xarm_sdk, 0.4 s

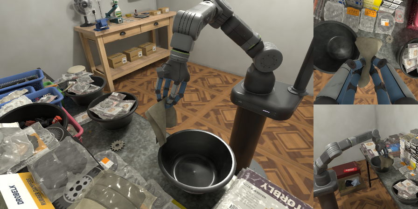R 623 -101 236, 36 -5 -93, -53 -83 -16, 0, tips 0 -7 148, 11 3 148, 2 10 148, -9 -1 146. Camera 987 262 593, -54 -62 -57, -71 70 -7
arm.set_servo_cartesian([623.4, -101.3, 236.1, -170.3, -19.4, -35.7])
arm.set_gripper_position(3)
arm.move_thumb(0.0, -6.5, 148.0)
arm.move_index(11.3, 3.3, 148.4)
arm.move_middle(2.0, 9.9, 147.8)
arm.move_ring(-8.6, -1.1, 146.3)

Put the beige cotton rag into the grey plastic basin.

arm.set_servo_cartesian([626.6, -3.6, 196.7, -169.5, -19.2, -31.6])
arm.set_gripper_position(0)
arm.move_thumb(0.0, 28.0, 120.5)
arm.move_index(-34.7, 0.3, 106.8)
arm.move_middle(-0.3, -33.6, 107.4)
arm.move_ring(31.9, 0.0, 109.8)
